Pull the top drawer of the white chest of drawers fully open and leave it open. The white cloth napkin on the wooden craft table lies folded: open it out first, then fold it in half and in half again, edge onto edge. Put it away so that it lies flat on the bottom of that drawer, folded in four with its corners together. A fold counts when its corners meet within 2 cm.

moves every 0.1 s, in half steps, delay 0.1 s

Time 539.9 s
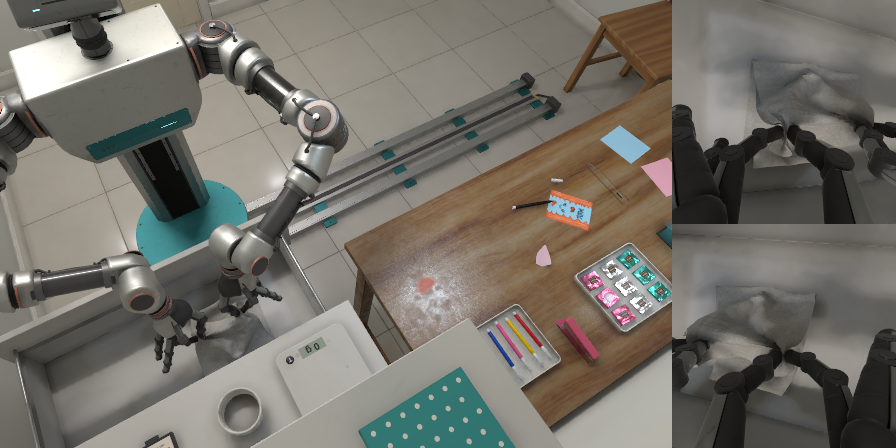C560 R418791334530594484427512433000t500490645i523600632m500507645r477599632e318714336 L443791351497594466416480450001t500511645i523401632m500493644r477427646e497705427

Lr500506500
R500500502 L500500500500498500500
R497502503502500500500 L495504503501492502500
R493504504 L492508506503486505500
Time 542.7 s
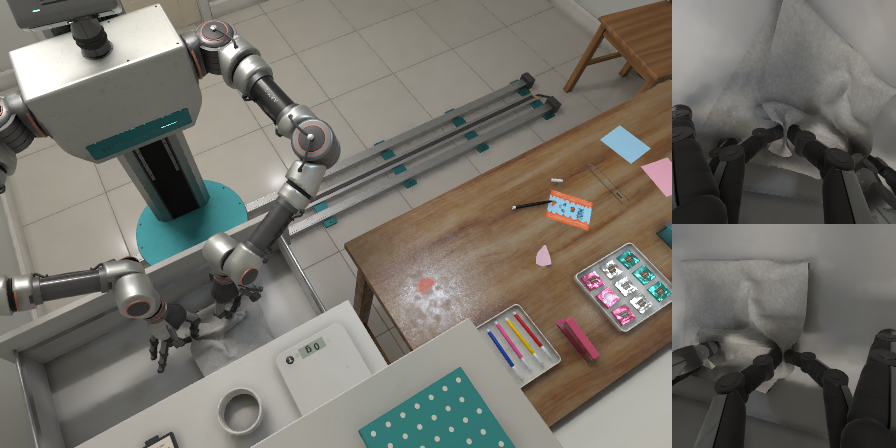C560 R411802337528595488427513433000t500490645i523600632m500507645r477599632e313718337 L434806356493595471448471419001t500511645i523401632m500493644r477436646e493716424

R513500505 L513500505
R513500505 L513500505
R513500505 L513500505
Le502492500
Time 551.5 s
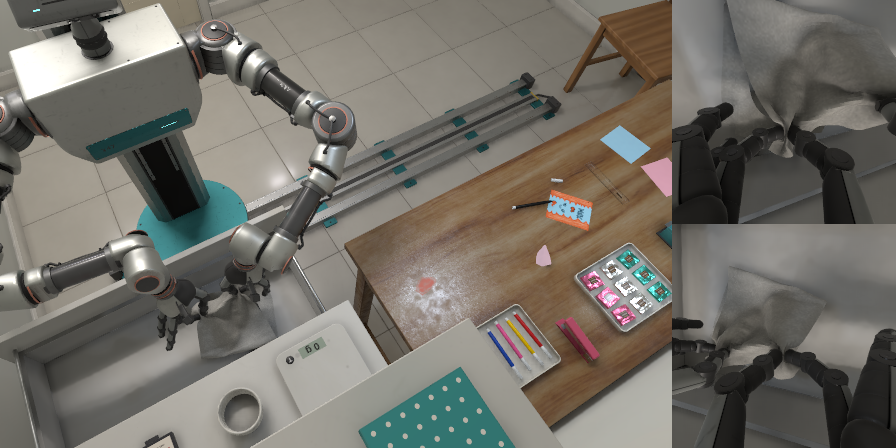C560 R418785346526596493427515434000t500490645i523600632m500507645r477599632e318728338 L441793366476596489409473468001t500511645i523436646m500493644r477436647e504713435

R492434490513498507500 L507428479495496488500
R492436492511500507500 L505426481498496491500
R494436492507500504500 L502424482499498494500
R496434493507500504500 L499426485
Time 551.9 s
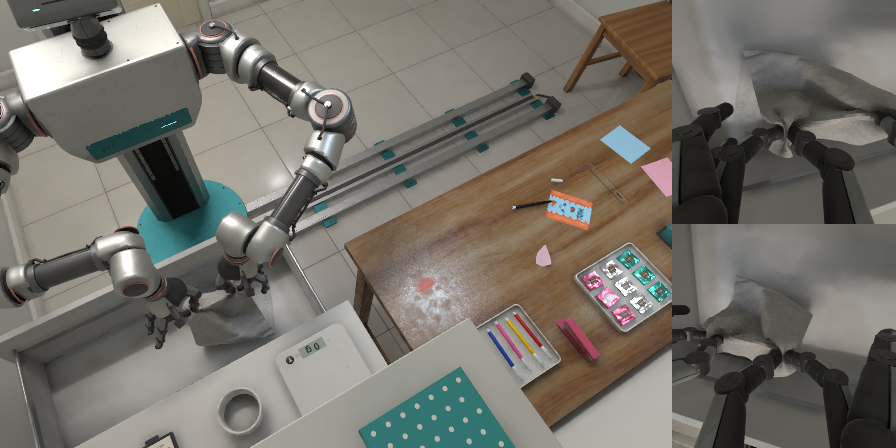C560 R416771344521598502426517435000t500490645i523600632m500507645r477599632e318719337 L442778361484597485408480466001t500511645i523436646m500493644r477436647e502702433

R495434497507500504500 L496426491502500499500
R494436499505500503500 L498424493504500501500
R494436499505500503500 L495422495506500501500
R494434501505500503500 L495426497507500504500
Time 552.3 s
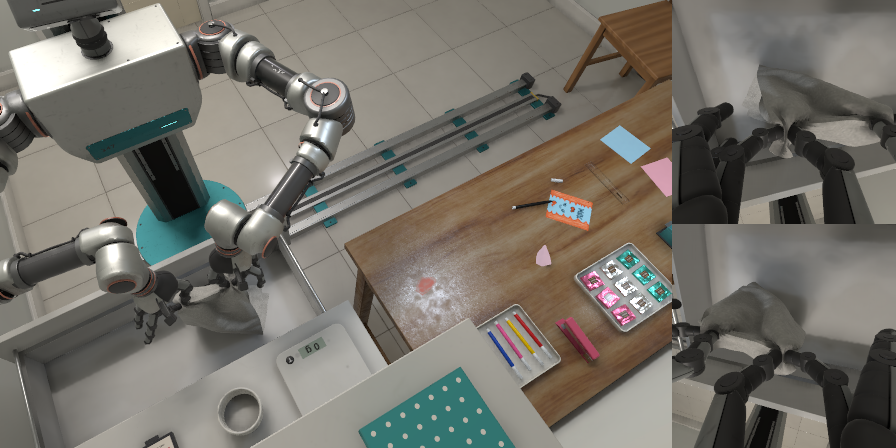C560 R415757344519598507426519436000t500490645i523600632m500507645r477599632e319711336 L442761359485598486408481466001t500511645i523436646m500493644r477436647e501693432

R493436502505500503500e504458499 L492426500507500504500e488462497
R493436504507500504500 L491426504507500504500
R490434508507498504500 L488426505507500504500
R487436509505498503500 L488426507507500504500
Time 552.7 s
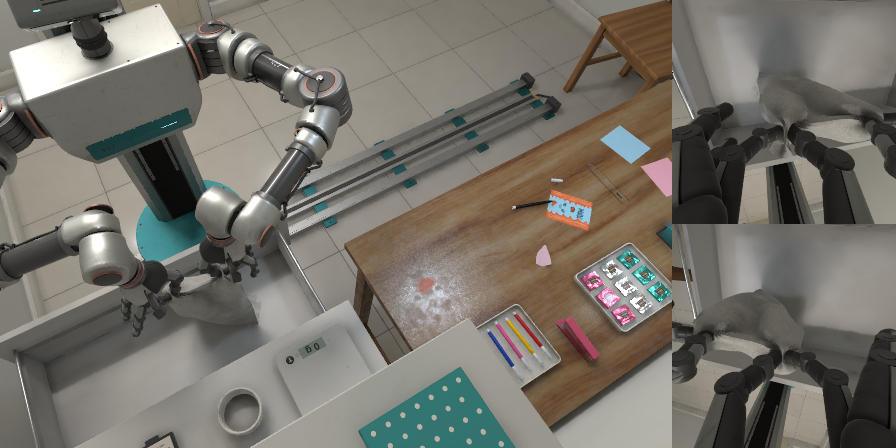C560 R413743344517598511425520437000t500490645i523600632m500507645r477599632e319703336 L440744359483598491408481465001t500511645i523436646m500493644r477436647e499686432

R489440510505500503500 L487426509507500504500
R489440510505500503500 L487430511507500504500
R489446510505500503500 L487436511505500503500
R490456508505500503500e497458505 L489444510506500501500
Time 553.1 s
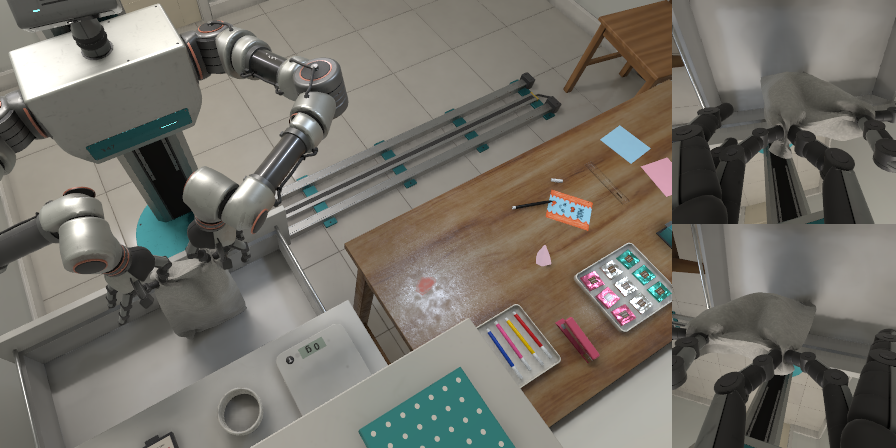C560 R411729346514598515425521437000t500490645i523600632m500507645r477599632e320696336 L437728361480598496409480464001t500511645i523436646m500493644r477436647e496679431

R492464506503500503500e494452507 L490454508
R495470505e497466505 L492466506503500503500
R497484503502500500500 L497482503
L500496500
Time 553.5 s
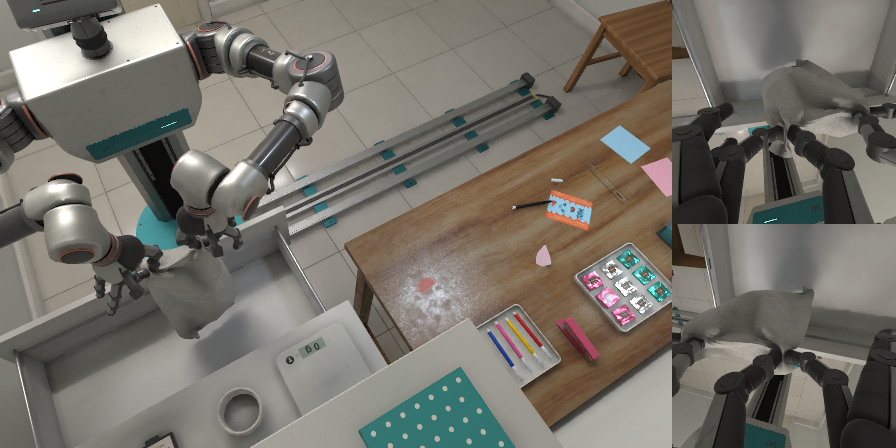C560 R409720348513598517425521438000t500490645i523600632m500507645r477599632e319688337 L435718363478598499409479463001t500511645i523436646m500493644r477436647e494674431

hold
hold
hold
hold
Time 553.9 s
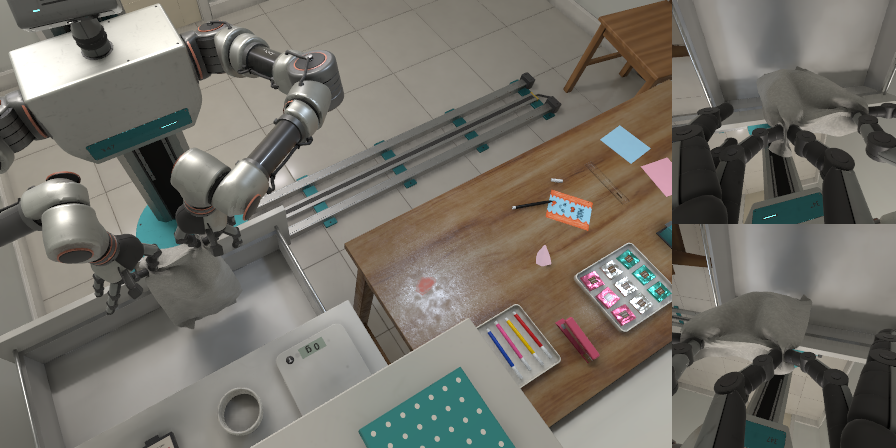C560 R409720348513598518425521438000t500490645i523600632m500507645r477599632e319687337 L435717363478598499409479463001t500511645i523436646m500493644r477436647e494674431

R500494500 L500494500e498486501
R500482500e502480500 L500482500e498476501
R500468500e502466500 L500468500e500468500
R500458500e502458500 L500456500e500460500
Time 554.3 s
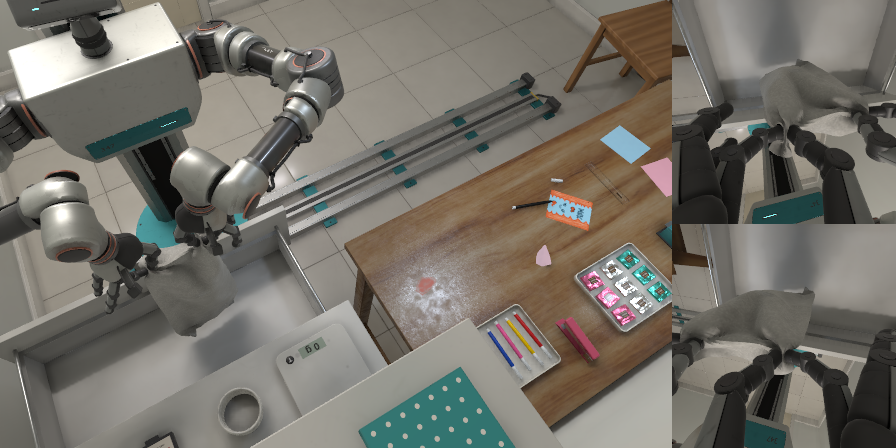C560 R409718348513598518425521438000t500490645i523600632m500507645r477599632e319686337 L435715363478598499409479463001t500511645i523436646m500493644r477436647e494672432

R500448500e504454501 L500448500e498454500
R500450500e504454501 L500450500e498456500
R500458500e502458500 L500456500e498458500
R500464500e500462500 L500464500e500462500
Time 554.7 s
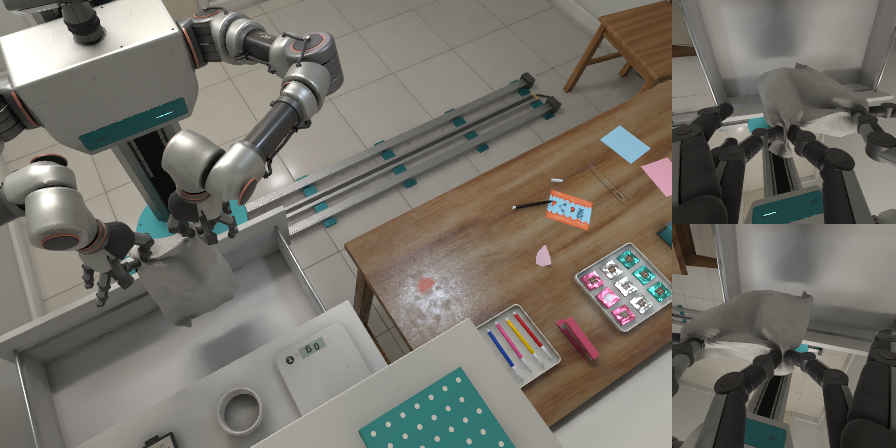C560 R409709348513598518425521438000t500490645i523600632m500507645r477599632e319676337 L435706363478598499409479463001t500511645i523436646m500493644r477436647e494662431

R500464500e500462500 L500464500e500462500
R500464500e500462500 L500466500e500464500
R500464500e502464500 L500464500e500464500
R500466500e500466500 L500466500e500464500
